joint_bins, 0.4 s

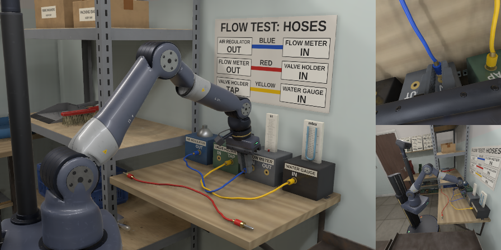R joints -23 50 63 2 53 -6, 624 244 911, 23 12 -97, -47 88 0, 14. Torso joints 470. Base. Camera 82 -961 1345, 26 94 -21, 96 -27 1

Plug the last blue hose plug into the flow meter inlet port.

128 133 118 128 133 128 0 128 128 128 128
